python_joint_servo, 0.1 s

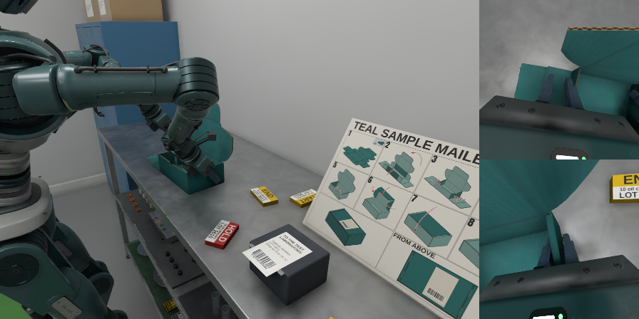R joints 92 25 -129 108 -146 56 -71, 497 -101 27, 59 4 -81, 5 -100 -1, 18. L joints 92 41 -113 120 46 -71 95, 471 152 100, 53 3 -85, 6 -100 0, 22. Torso joints 463. Base. Camera 78 -884 474, 51 76 -40, 83 -56 -1
right.servo_j([1.605, 0.441, -2.249, 1.878, -2.543, 0.984, -1.236])
right.gripper.move(0.018)
left.servo_j([1.599, 0.718, -1.966, 2.095, 0.802, -1.233, 1.657])
left.gripper.move(0.022)
torso.move(0.463)
base.move(0.000, 0.000, 0.000)

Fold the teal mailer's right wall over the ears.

right.servo_j([1.562, 0.437, -2.262, 1.857, -2.622, 0.994, -1.195])
left.servo_j([1.630, 0.809, -1.957, 2.054, 1.013, -1.181, 1.464])
left.gripper.move(0.019)
torso.move(0.462)
